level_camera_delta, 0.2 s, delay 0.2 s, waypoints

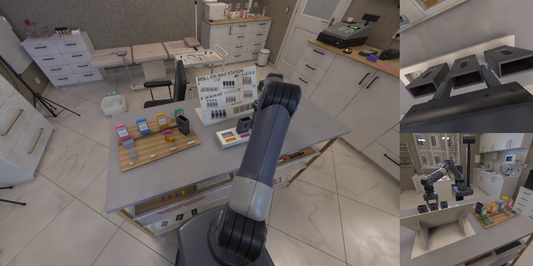R 342 581 648, 0 100 -1, 94 0 33, 66. Base. Head -18 48. Camera 1576, 0 74 67, 100 0 0

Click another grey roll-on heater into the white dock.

R500512499501500500490 B500500500 E503500
